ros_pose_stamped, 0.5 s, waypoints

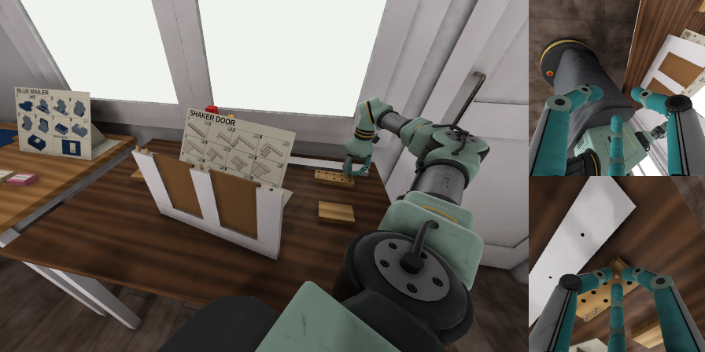R 244 -761 47, 0 0 -100, -68 73 0, 17, tips 0 -16 147, 14 8 147, -14 8 147. L 386 261 299, 0 -57 -82, 88 -38 27, 46, tips 0 31 146, 27 -15 146, -27 -16 146. Base. Head -48 38. Camera 81 -66 515, 52 -59 -62, -74 -67 0
right_pose: {position: {x: 0.2437, y: -0.7606, z: 0.0473}, orientation: {x: 0.367, y: -0.930, z: -0.001, w: 0.001}}
right_gripper: {position: 0.0165}
right_thumb: {thumb_x: 0.0000, thumb_y: -0.0161, thumb_z: 0.1470}
right_index: {index_x: 0.0140, index_y: 0.0084, index_z: 0.1467}
right_middle: {middle_x: -0.0141, middle_y: 0.0083, middle_z: 0.1465}
left_pose: {position: {x: 0.3862, y: 0.2611, z: 0.2988}, orientation: {x: 0.817, y: 0.492, z: -0.153, w: 0.259}}
left_gripper: {position: 0.0459}
left_thumb: {thumb_x: 0.0000, thumb_y: 0.0310, thumb_z: 0.1464}
left_index: {index_x: 0.0267, index_y: -0.0151, index_z: 0.1464}
left_middle: {middle_x: -0.0270, middle_y: -0.0155, middle_z: 0.1464}
base: {forward: 0.0000, left: 0.0000, turn_left: 0.000}
head: {pan: -0.840, tilt: 0.664}

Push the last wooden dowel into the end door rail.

right_pose: {position: {x: 0.2434, y: -0.7613, z: 0.0358}, orientation: {x: 0.366, y: -0.930, z: 0.000, w: 0.000}}
right_gripper: {position: 0.0167}
right_index: {index_x: 0.0140, index_y: 0.0085, index_z: 0.1467}
right_middle: {middle_x: -0.0142, middle_y: 0.0085, middle_z: 0.1466}
left_pose: {position: {x: 0.3861, y: 0.2613, z: 0.2989}, orientation: {x: 0.817, y: 0.492, z: -0.154, w: 0.259}}
left_gripper: {position: 0.0458}
left_thumb: {thumb_x: 0.0000, thumb_y: 0.0316, thumb_z: 0.1463}
left_index: {index_x: 0.0265, index_y: -0.0151, index_z: 0.1464}
left_middle: {middle_x: -0.0266, middle_y: -0.0152, middle_z: 0.1463}
base: {forward: -0.0001, left: -0.0001, turn_left: 0.000}
head: {pan: -0.837, tilt: 0.664}
